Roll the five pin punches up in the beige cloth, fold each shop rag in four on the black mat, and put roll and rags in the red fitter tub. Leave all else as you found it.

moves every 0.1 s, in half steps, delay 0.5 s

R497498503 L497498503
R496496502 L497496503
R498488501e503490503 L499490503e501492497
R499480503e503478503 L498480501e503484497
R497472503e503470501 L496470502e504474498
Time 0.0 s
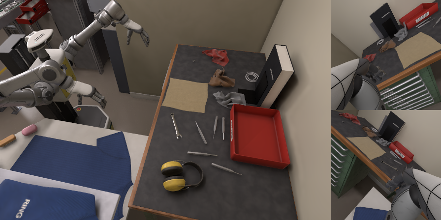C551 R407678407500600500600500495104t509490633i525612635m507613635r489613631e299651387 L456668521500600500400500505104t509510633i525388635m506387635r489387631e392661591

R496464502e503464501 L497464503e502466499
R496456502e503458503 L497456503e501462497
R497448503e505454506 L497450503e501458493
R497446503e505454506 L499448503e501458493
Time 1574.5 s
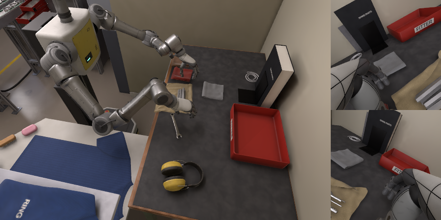C551 R525700408506598519600495493049t513518634i525584635m506583635r489584631e422698389 L536703483497599484402500521052t513484634i525415635m506416635r489415631e471688568

R514504522t500499500 L499498507498502501500
R513504525496498502500 L500498509
R513504525496498502500 L500498509
R515504524496498502500 L501498506497502499500
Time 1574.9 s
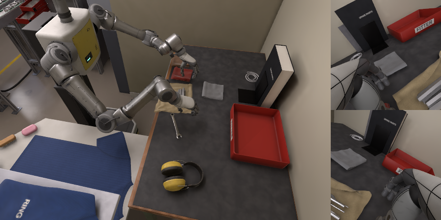C551 R529702413504598518600497494044t514521634i525581635m506581635r489583631e426696392 L536703484496599484402500522048t513482634i525417635m506417635r489415631e471688569

R514506522 L501498506
R514504522498498501500 L500498509
R515504524496498502500 L500498509
R513504525496498502500 L499498507498502501500
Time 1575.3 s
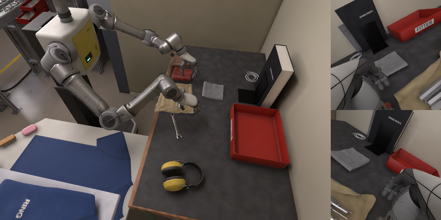C551 R533703418501599515600499496045t514520634i525582635m506581635r489583631e430695396 L537703486496598483403500523049t513482634i525417635m506417635r489415631e471688570

R513506523496498502500 L501498506
R514504522496498502500 L501498506
R514506522497498503500 L499498507
R513508523497498503500 L499498507498502501500
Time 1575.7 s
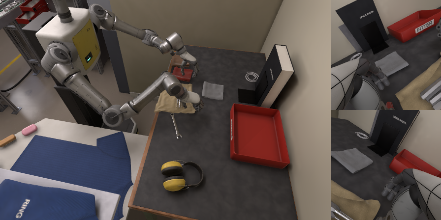C551 R536705422500599514600501497045t514520634i525582635m506581635r489583631e433693399 L537703487496598482403500523049t513482634i525417635m506417635r489415631e470689572

R512510521 L499498507
R508514518 L500498509
R504518514 L501498506
R502518508 L500498504498502501500
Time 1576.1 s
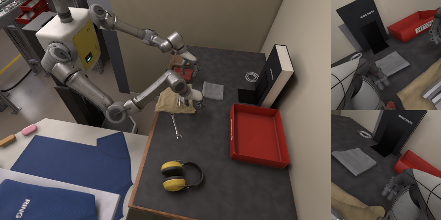C551 R540706427497599511600503499045t514520634i525582635m506581635r489583631e437691403 L538703488495598481403500524049t513482634i525417635m506417635r489415631e470689573

R498514505
R497510503 L499498503
R497506503 L499498503
hold
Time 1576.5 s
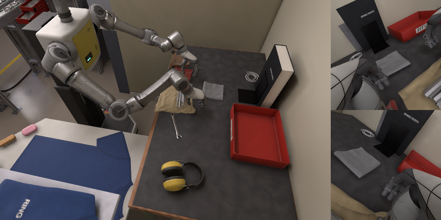C551 R542710431496599510600504499045t514520634i525582635m506581635r489583631e439691406 L538703490495598481403500525049t513482634i525417635m506417635r489415631e470689574

hold
R498496501
hold
hold
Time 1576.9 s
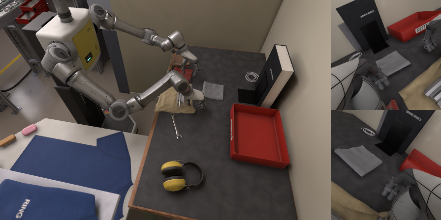C551 R542713431497599510600504499045t514520634i525582635m506581635r489583631e438693407 L538703490494598480403499526049t513482634i525417635m506417635r489415631e470689575

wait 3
R497498499
hold
R497498499
R497498499
hold
hold
R498500501499500498500
R496504502497502497500
R496508502496502495500
R496510502496502495500
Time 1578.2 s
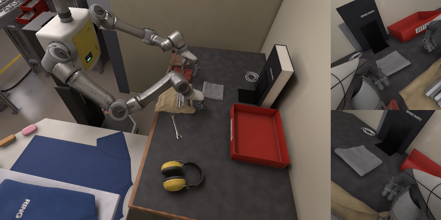C551 R542713431497599510600503499045t514520634i525582635m506581635r489583631e438693407 L538703490494598480403499526049t513482634i525417635m506417635r489415631e470689575

R496512502496504495500
R496512502497504493500
R498510505498502495500
R500506509497502497500
R501504511
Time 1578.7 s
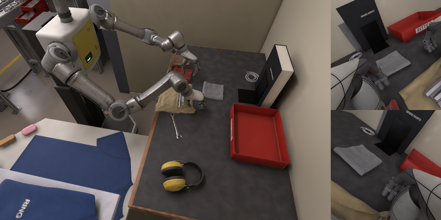C551 R542714431499600508600501498045t514520634i525582635m506581635r489583631e437695407 L538703490494598480403499526049t513482634i525417635m506417635r489415631e470689575

R499502512499500498500
R501500511
R501498513
R500498513
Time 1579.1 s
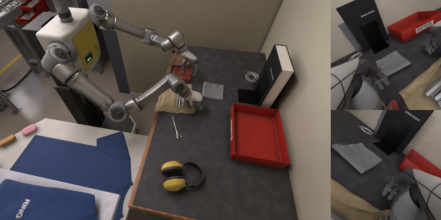C551 R543717432503600506600497496045t514520634i525582635m506581635r489583631e435697408 L538703490494598480403499526049t513482634i525417635m506417635r489415631e470689575

R500498513
R500498515
R500498515
R500498513
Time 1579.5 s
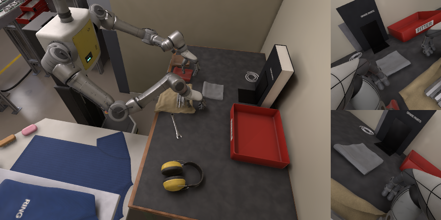C551 R543718434504600505600496495045t514520634i525582635m506581635r489583631e436697409 L538703490494598480403499526049t513482634i525417635m506417635r489415631e470689575

R499498512
R498498510
R499498507
hold
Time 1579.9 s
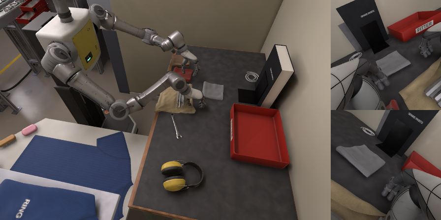C551 R544718437504600505600497495045t514520634i525582635m506581635r489583631e437697411 L538703490494598480403499526049t513482634i525417635m506417635r489415631e470689575

hold
hold
hold
R497498503
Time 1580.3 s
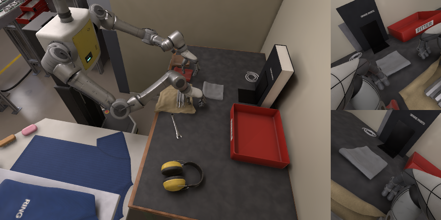C551 R544718440504600505600497495045t514520634i525582635m506581635r489583631e437697413 L538703490494598480403499526049t513482634i525417635m506417635r489415631e470689575

R498498505
R500496509
R499496512
R499498512
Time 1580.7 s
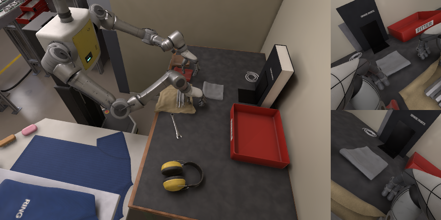C551 R544718440504600505600496495045t514520634i525582635m506581635r489583631e437697413 L538703490494598480403499526049t513482634i525417635m506417635r489415631e470689575

R499498512
R501498511
R501498511
R499498512
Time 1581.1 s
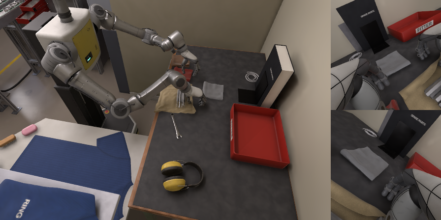C551 R544718442504600505600496495045t514520634i525582635m506581635r489583631e438697414 L538703490494598480403499526049t513482634i525417635m506417635r489415631e470689575

R499498512
R499498512
R499498512
R499498512
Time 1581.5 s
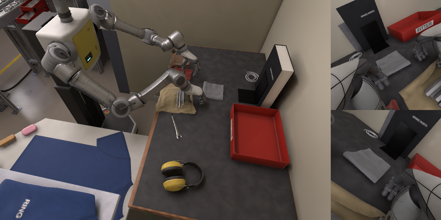C551 R545718444504600505600496495045t514520634i525582635m506581635r489583631e438697415 L538703490494598480403499526049t513482634i525417635m506417635r489415631e470689575

R499498512
R499498512
R498498510
R497498508
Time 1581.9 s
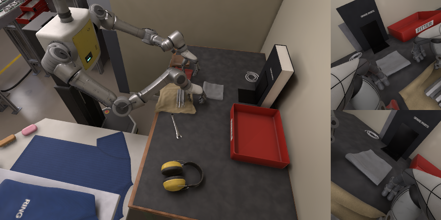C551 R545718446504600505600496495045t514520634i525582635m506581635r489583631e439697417 L538703490494598480403499526049t513482634i525417635m506417635r489415631e470689575

R499498507
hold
hold
hold
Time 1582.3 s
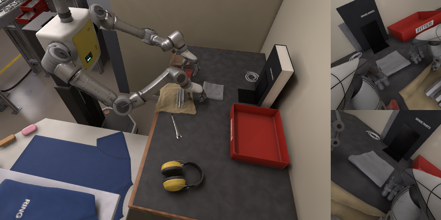C551 R545718449504600505600496495045t514520634i525582635m506581635r489583631e440697418 L538703490494598480403499526049t513482634i525417635m506417635r489415631e470689575

R495496498499506498500r500497500
R492494497500512496500t500505500i500497500m500499500r500494500
R493496499t500501500i500499500r500499500
R493500499t501504500i500496500m500495500r500498500
